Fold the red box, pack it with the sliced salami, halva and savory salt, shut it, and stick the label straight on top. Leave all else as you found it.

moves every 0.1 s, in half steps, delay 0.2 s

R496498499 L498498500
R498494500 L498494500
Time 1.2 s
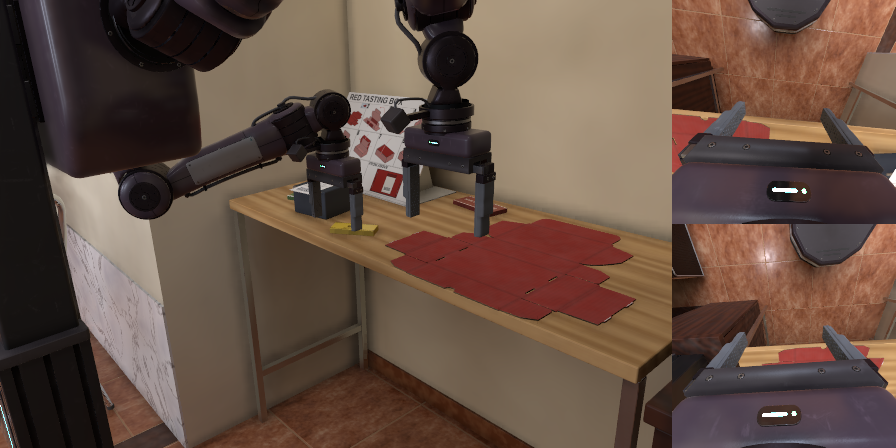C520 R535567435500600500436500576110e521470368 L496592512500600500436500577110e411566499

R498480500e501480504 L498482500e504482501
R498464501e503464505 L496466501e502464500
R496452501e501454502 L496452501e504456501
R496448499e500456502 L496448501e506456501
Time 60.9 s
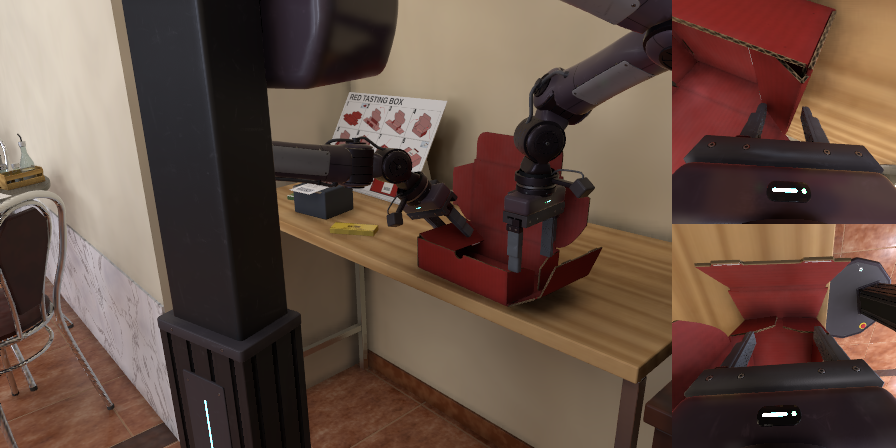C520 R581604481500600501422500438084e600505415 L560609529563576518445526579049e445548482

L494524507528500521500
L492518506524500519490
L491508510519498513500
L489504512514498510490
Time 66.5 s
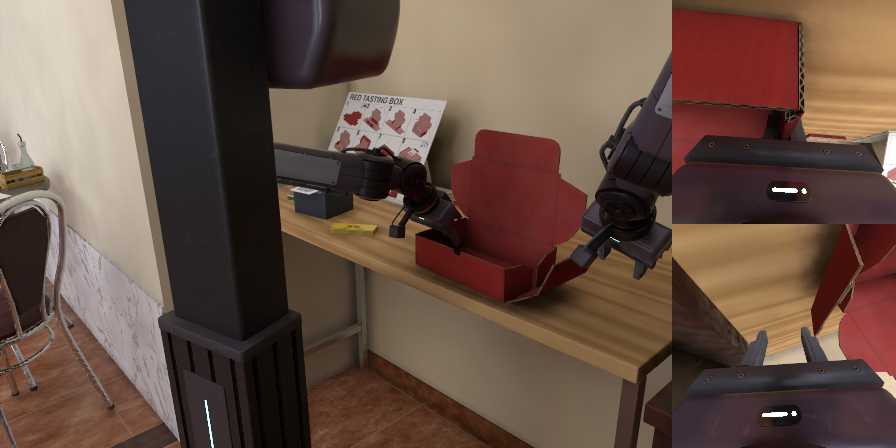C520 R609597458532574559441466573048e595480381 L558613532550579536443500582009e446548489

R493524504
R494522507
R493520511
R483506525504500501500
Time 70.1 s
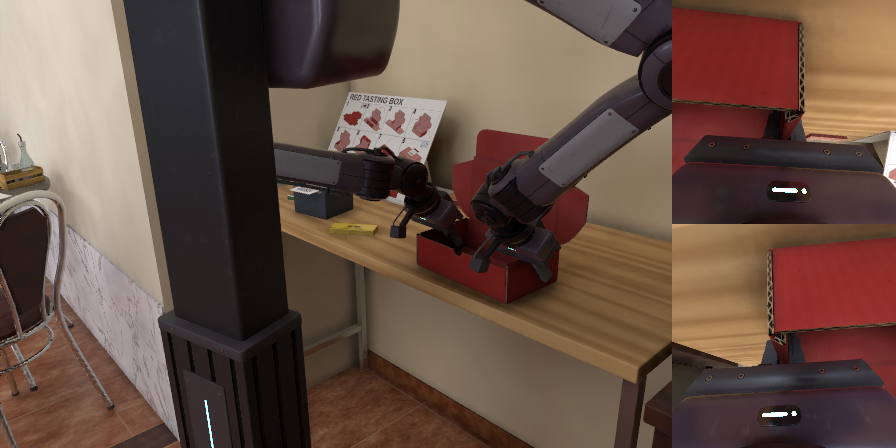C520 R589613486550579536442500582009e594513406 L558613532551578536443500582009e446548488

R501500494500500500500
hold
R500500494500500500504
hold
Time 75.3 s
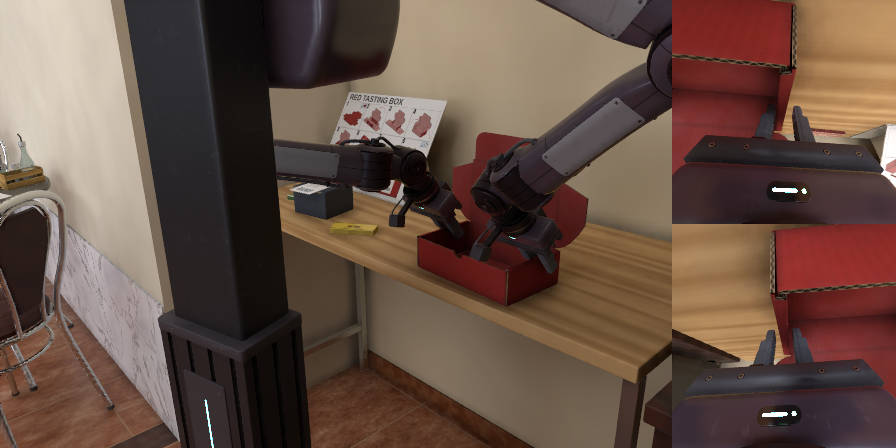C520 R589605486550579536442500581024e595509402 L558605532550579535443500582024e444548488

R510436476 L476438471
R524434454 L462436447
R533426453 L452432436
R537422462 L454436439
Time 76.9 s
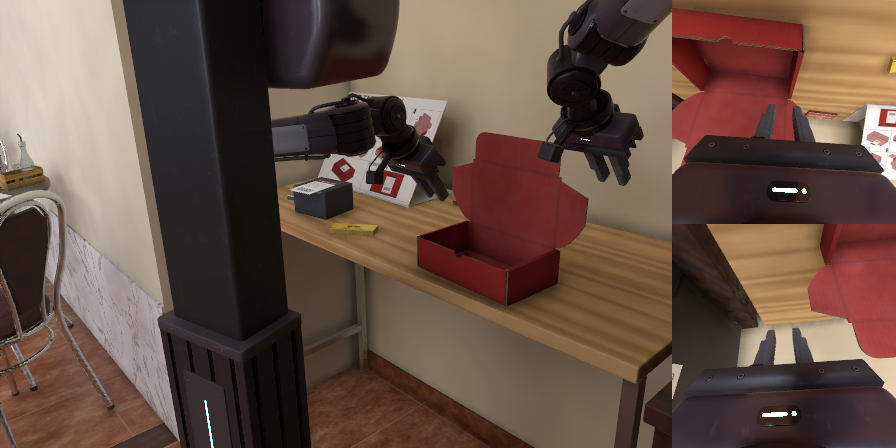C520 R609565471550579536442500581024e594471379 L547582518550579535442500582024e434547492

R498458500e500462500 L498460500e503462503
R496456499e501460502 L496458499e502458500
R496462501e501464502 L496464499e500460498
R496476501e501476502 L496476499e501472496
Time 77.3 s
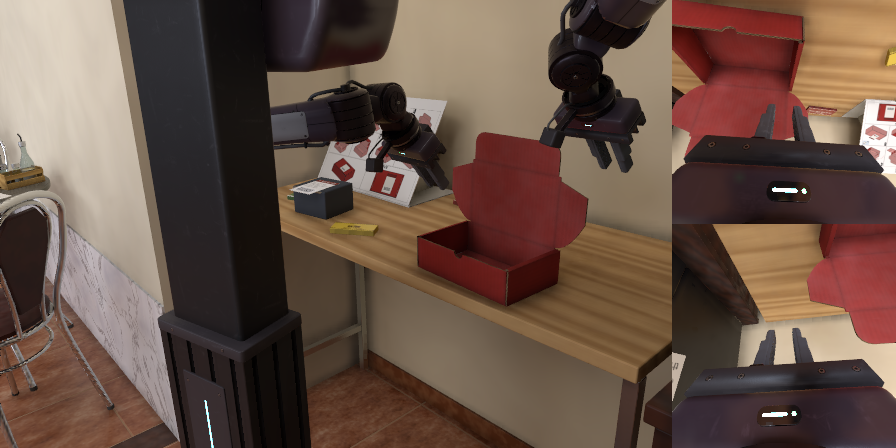C520 R609557470550579536442500581024e593463378 L547574518550579536442500582024e434540493

hold
hold
hold
R498496500 L498498500
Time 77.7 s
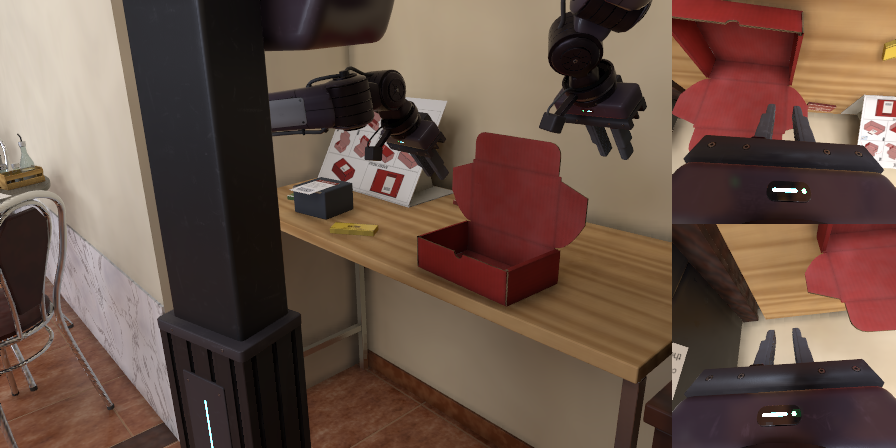C520 R609554470550579536442500581024e594460379 L547572518550579535442500582024e434537493

hold
B502501502
B509505508
B519512517
B530518526
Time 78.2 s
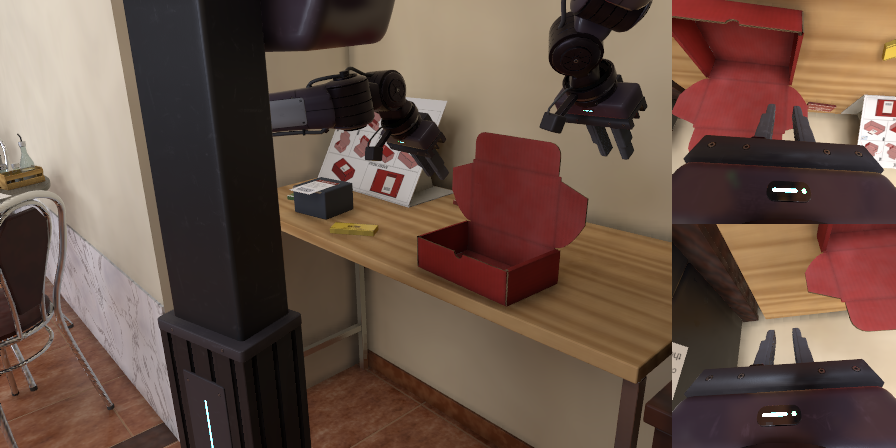C520 R609554471550579536441500581024e594460381 L546572518550579536442500581024e433537494

B538523533
B544527539
B547530542
B549530543
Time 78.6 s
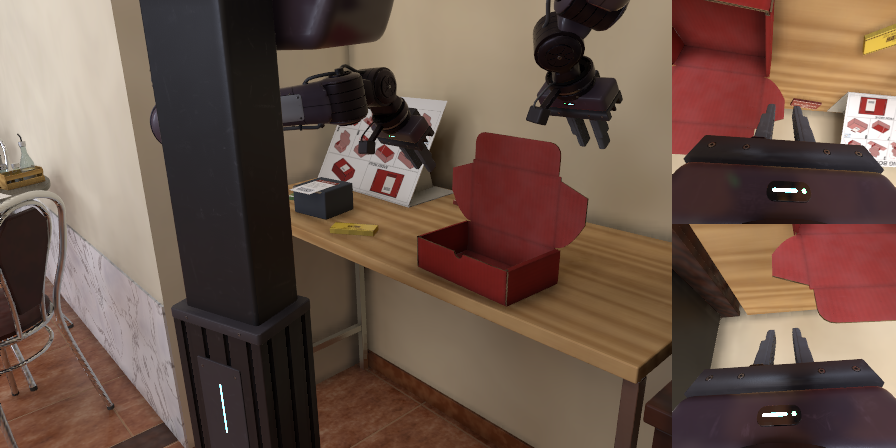C520 R607554499547579540435500576024e601461412 L541572540547579540435500576024e429537508

B547529541
B542527538
B535523532
B527517525
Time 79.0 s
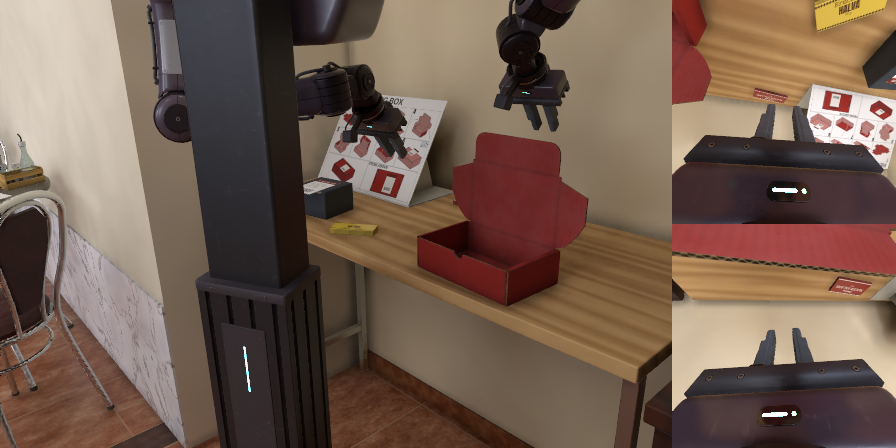C520 R600554541541579546426500567024e605460451 L529572573541579545426500567024e423537526

B518511516
B508504507
hold
hold
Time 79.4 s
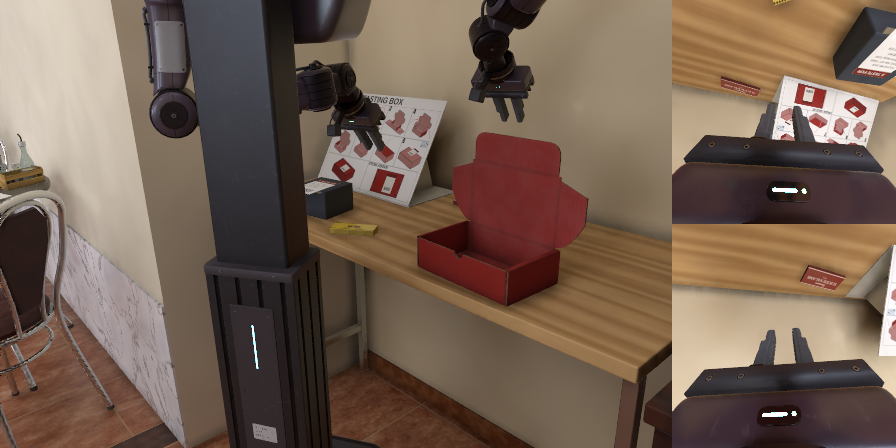C520 R593554562538579548421501562024e604459468 L520572589538579548422500562024e419537533

hold
hold
hold
hold
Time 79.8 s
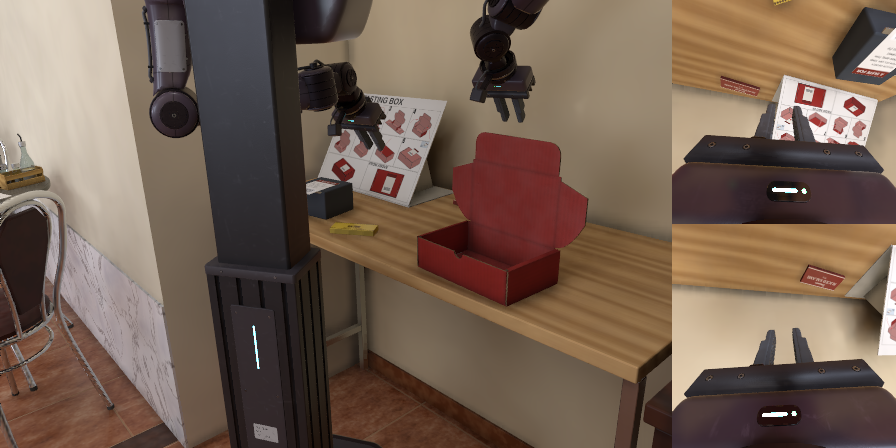C520 R594554559538579549421500562024e605460468 L521571587538579549422500562024e419537532

hold
hold
R498516510496486501500
R497536526489472501500
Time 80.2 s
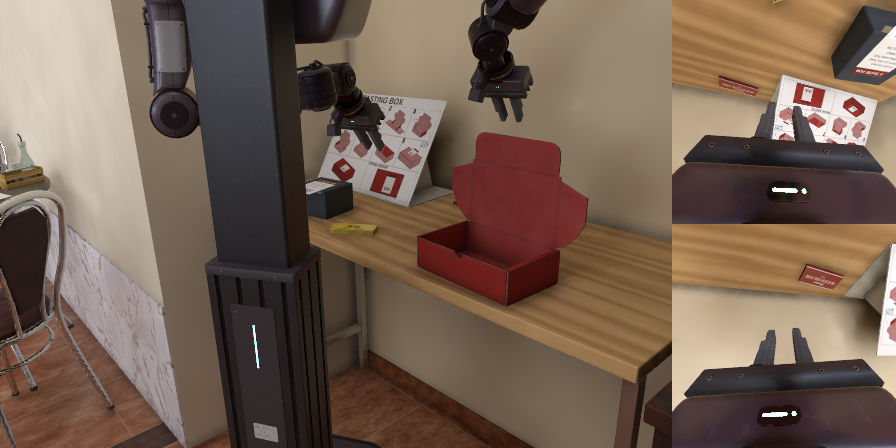C520 R594554561538579548421500562024e605460468 L521572589538579548422500562024e419537533

R498542532487466501500
R498542531487466501512
R499542529489466501500
R497540528489466501524
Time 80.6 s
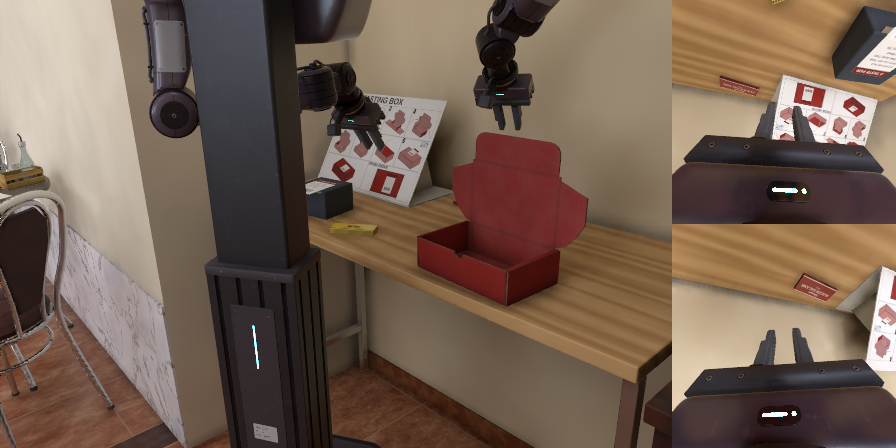C520 R594562566527583549410504544024e606466473 L521572588538579548422500562024e419537533

R497540526487466501500
R497540528488466499530
R498542531488468499500
R498542531487468501513
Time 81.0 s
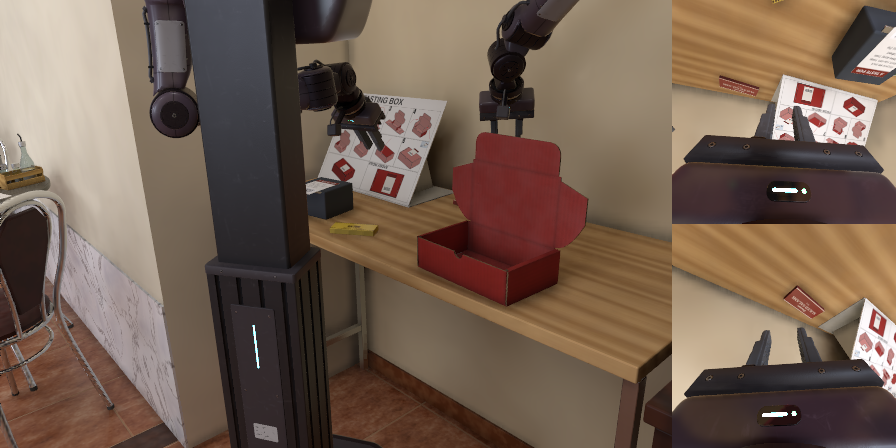C520 R594571573514587547402506519052e607473479 L521572588538579548422500562024e419537532

R499540529487466501500
R499540529489466501512
R499542527489468501500
R497542526487468501500
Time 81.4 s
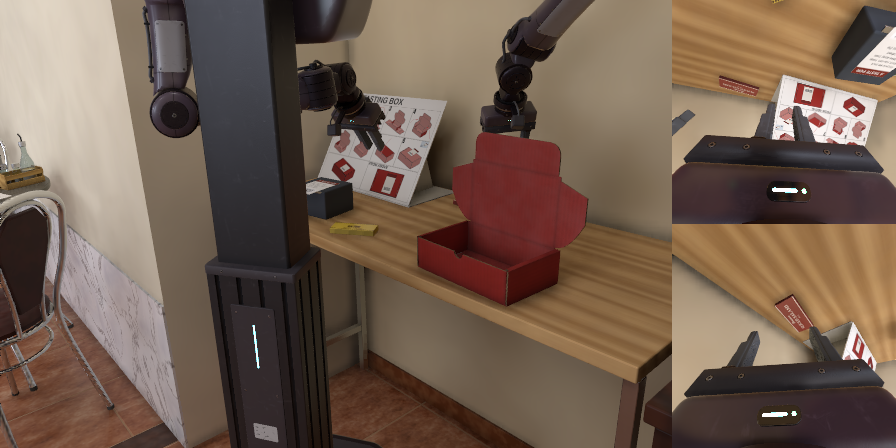C520 R594581580502591540400506492078e606482488 L521572588538579548422500562024e419537533

R497540528488468499500
R498540531488466499500
R499542529487466501500
R499540529487470501500
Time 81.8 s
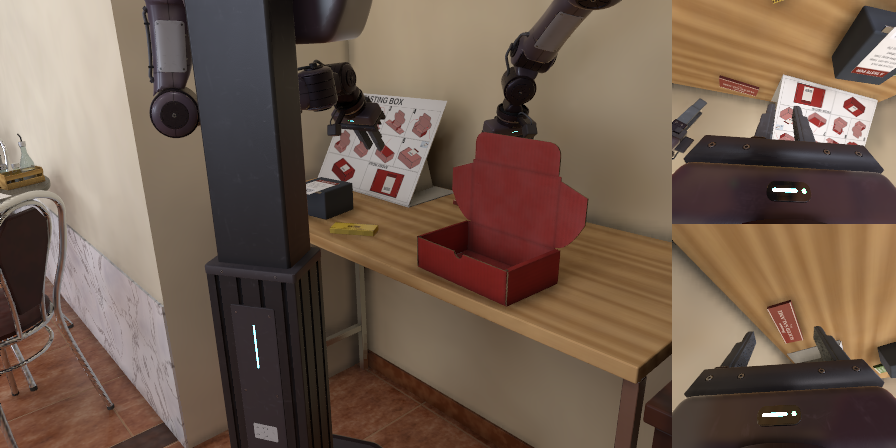C520 R595591587493595531406503467084e604489501 L521572588538579548422500562024e419537533

R499538529494482500500
R497536526
R498522514500500498500
hold
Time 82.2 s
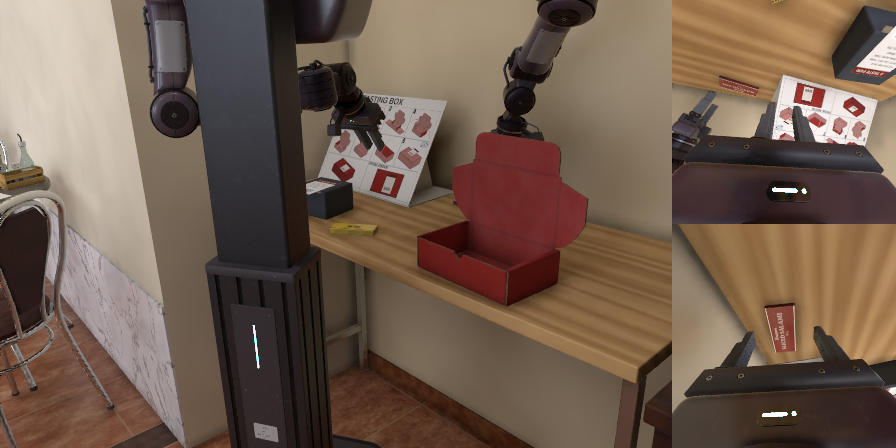C520 R595601593486596523413499450084e598495514 L521572589538579548422500562024e419537533

hold
hold
hold
hold
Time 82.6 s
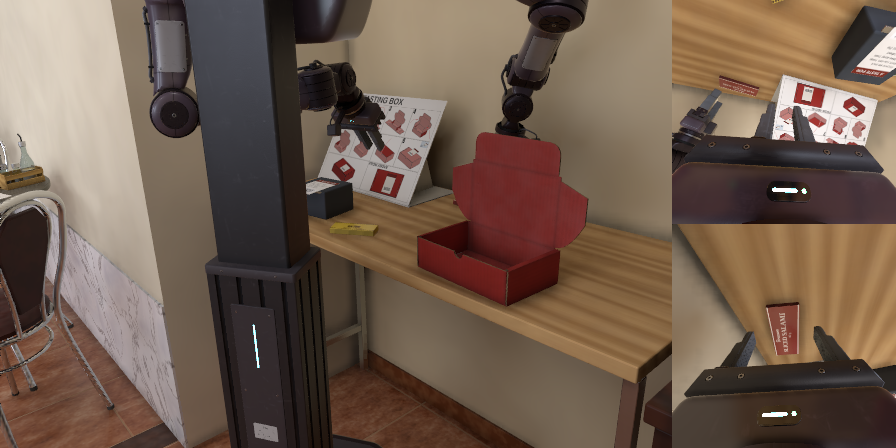C520 R595602595487596523413500451084e598496515 L521572588538579548422500562024e419537533

R492524506e486508523
R489548512
R486556513
R489554512
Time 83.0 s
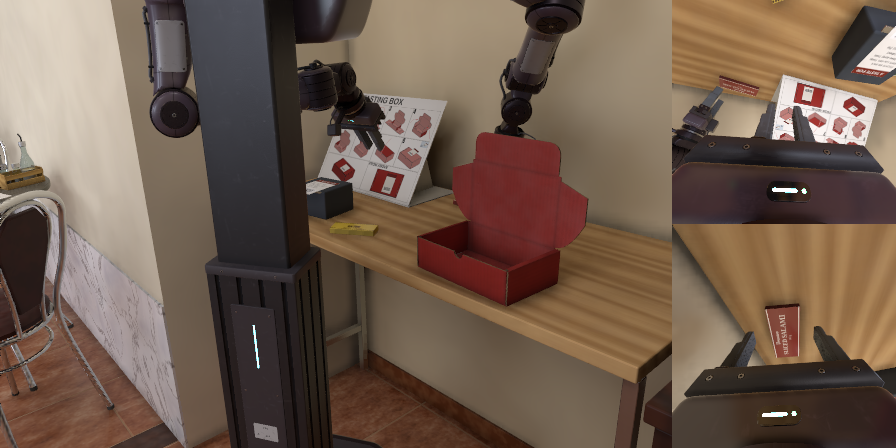C520 R594608596487596523413500451084e595498519 L521572588538579548422500562024e419536532

R492540508
R493524504
R496512501
hold
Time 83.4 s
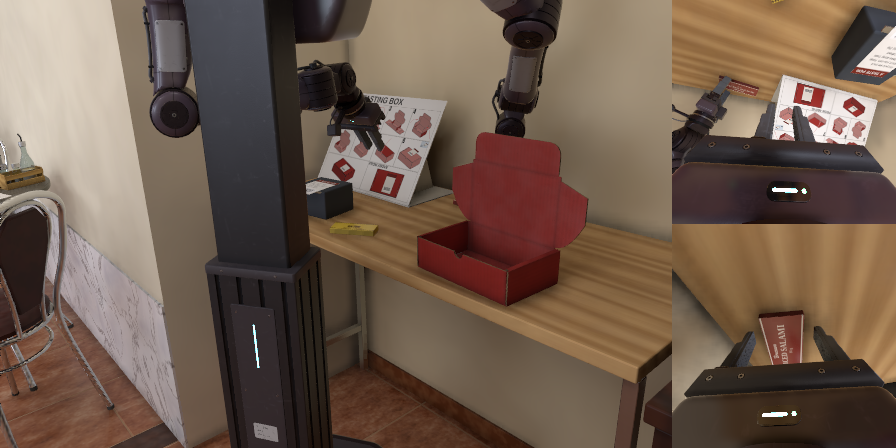C520 R592618599487596523413500451084e588503525 L521572589538579548422500562024e419536532

hold
R498496500500500500466
hold
hold
hold
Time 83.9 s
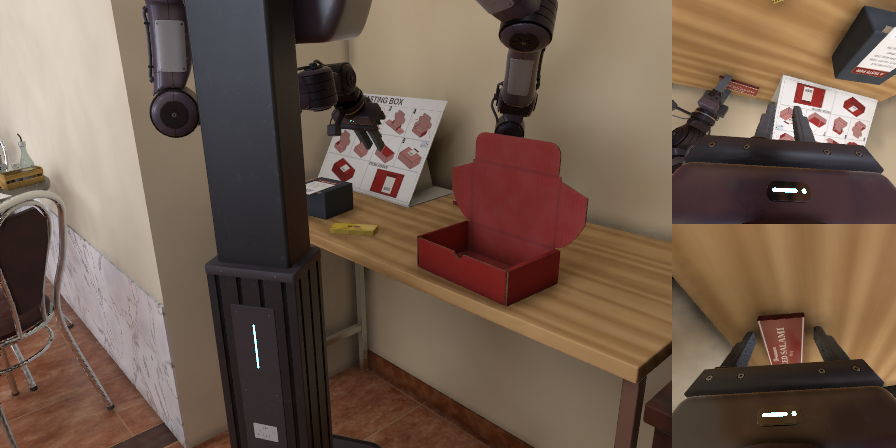C520 R592618599487596523413500451084e588504526 L521572588538579548422500562024e419536533

hold
hold
hold
hold
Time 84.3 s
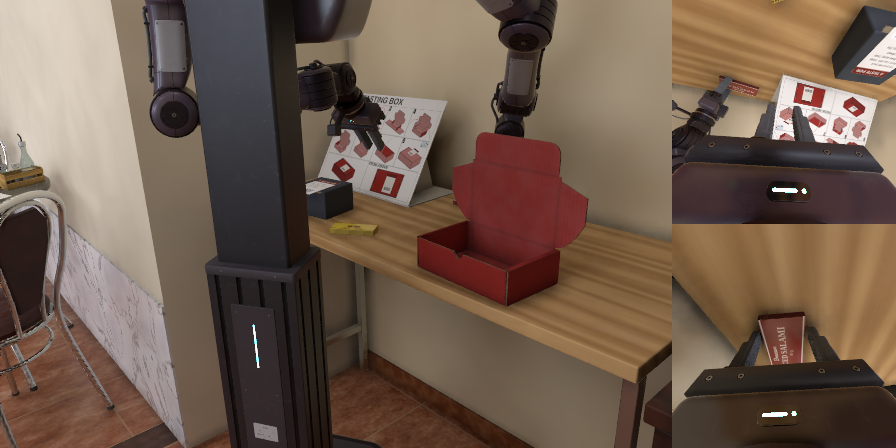C520 R592618599487596523413500451060e588504526 L521572588538579548422500562024e419536532

R497494497
R497474497
R498452500
R500440500
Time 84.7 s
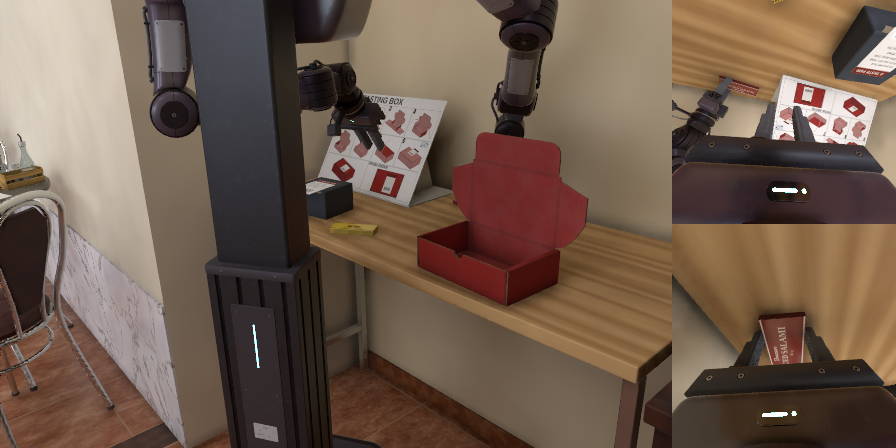C520 R592616599487596523413500451059e589503524 L521572589538579548422500562024e419536532

R497444497
R496464499
hold
hold
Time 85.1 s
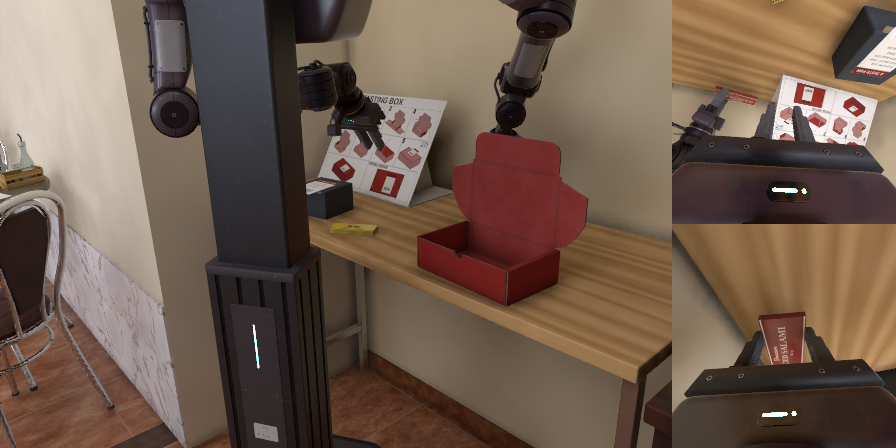C520 R592606598487596523413500451059e595498520 L521572588538579548422500562024e419536532

hold
R465478475 L480498522
R432458452 L464498545
R418450440 L456498553
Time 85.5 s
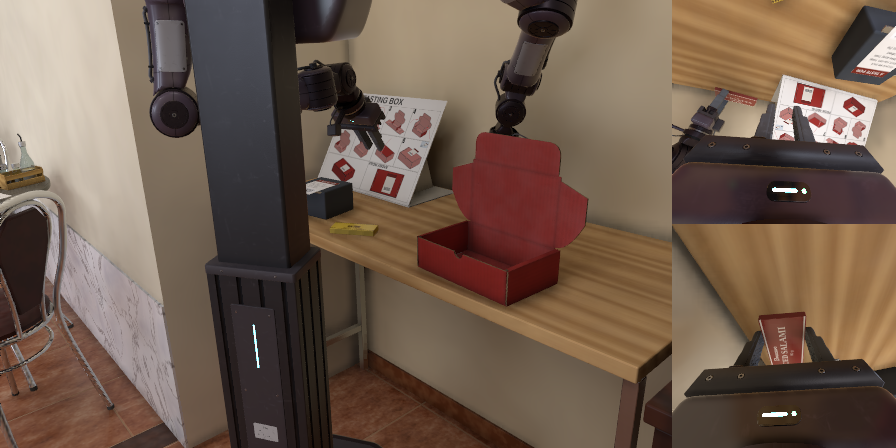C520 R590604597487596523413500451059e596497517 L520572591538579548422500562024e418536532

R418452442500498500500e523478456 L457498547
R419454446e519478468 L472500530
R419456446500496502500
R419456446 L500498502
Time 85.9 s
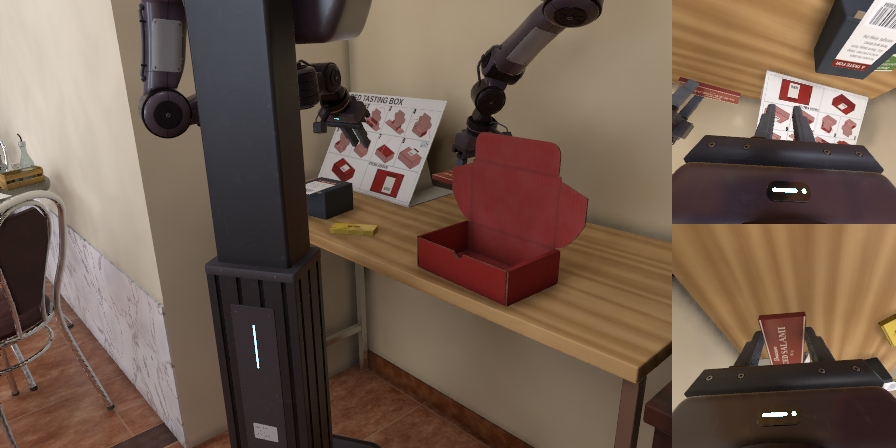C520 R572594584488597523413501450059e602492506 L512572600538579548422500562024e415536528

R419458444500498500500
R418462442500496500500
R416464440
R417470438
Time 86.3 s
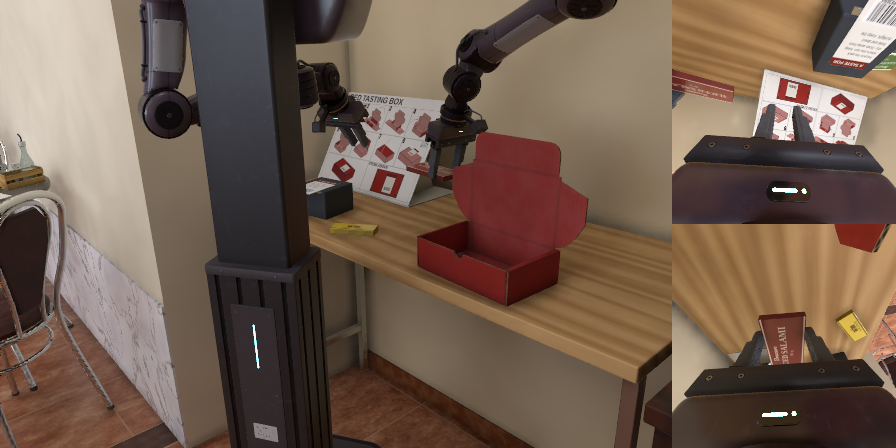C520 R555585572487596523414501448059e604490499 L512572601538579548422500562024e415536528

R425478431500498500500
R444488420500496500500
R468500407
R496510400500496502500
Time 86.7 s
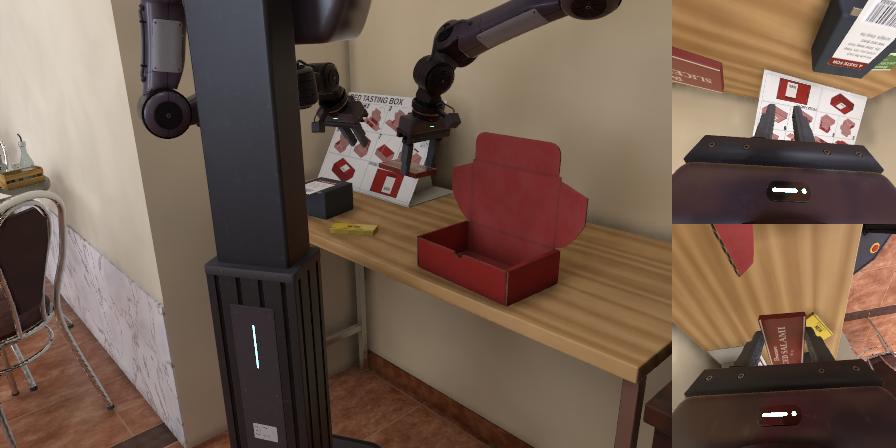C520 R539580557487597523415501447059e604490495 L512572601538579548422500562024e415536528

R517516399
R528520400500498500500
R529522400500498500500
R529522402500498500500
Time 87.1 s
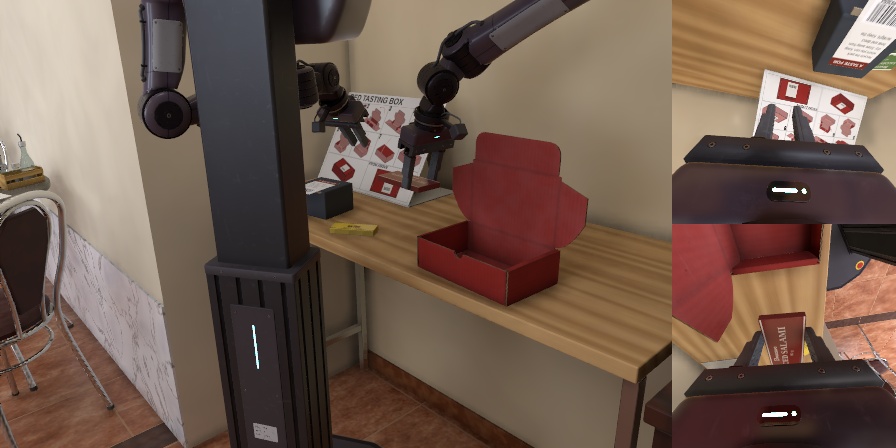C520 R542584535486597522416500445059e606479479 L512572600538579548422500562024e415536528

R530520405502498500500
R532520405502496500500
R538522407
R552528416500498498500
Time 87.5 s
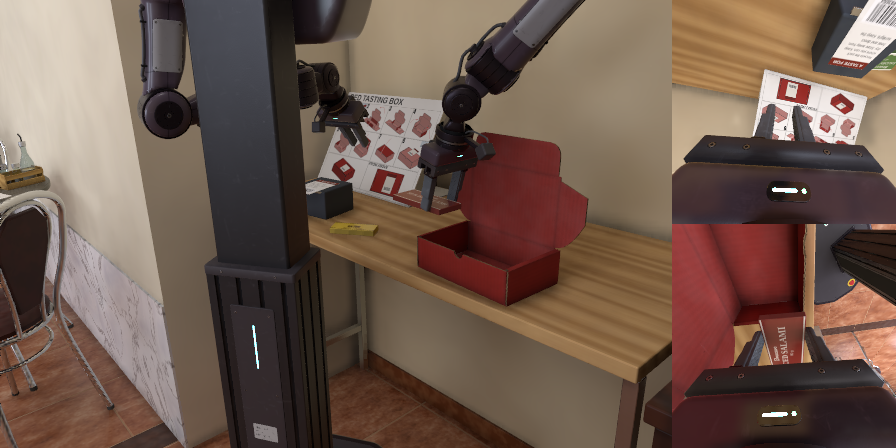C520 R549589514485596522418500443059e605467469 L512572601538579548422500562024e415536528

R565532430
R577534441
R578536454
R550550475
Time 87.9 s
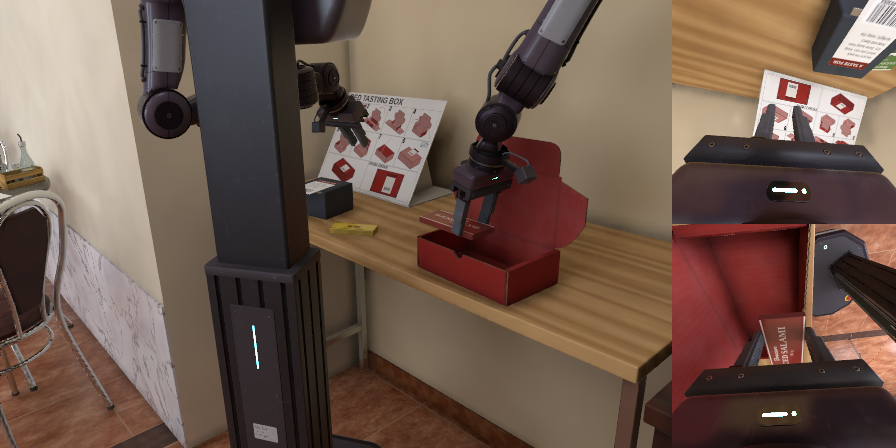C520 R563596498485596522418501442059e604461467 L512572601538579548422500562024e415536528

R518566494
R503574505
R503570505
R501550502e497548520
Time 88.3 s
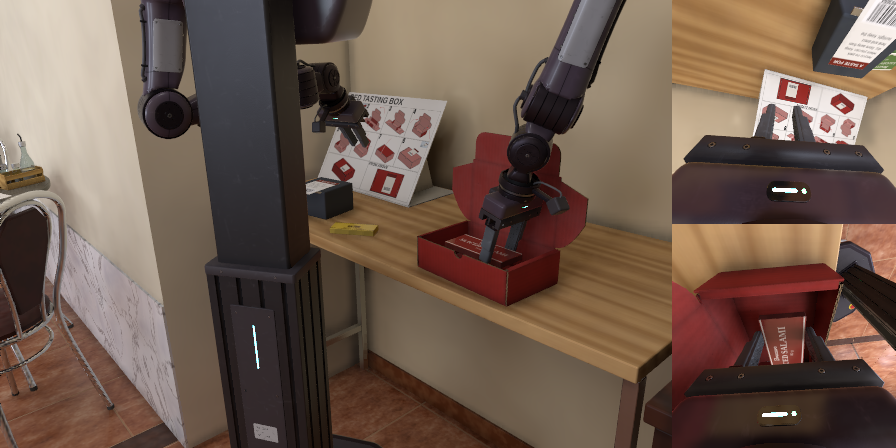C520 R570610495485596522418500442059e605472469 L512572601538579548422500562024e415536528

R498528500
R500512502
hold
R497502497
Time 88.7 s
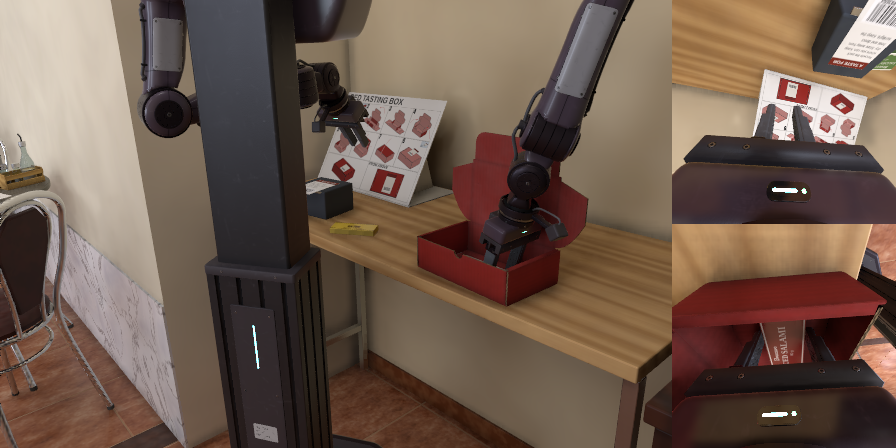C520 R571618496485596522418500442059e604479472 L512572601538579548422500562024e415536528

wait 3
L499498498
L499496498
hold
hold
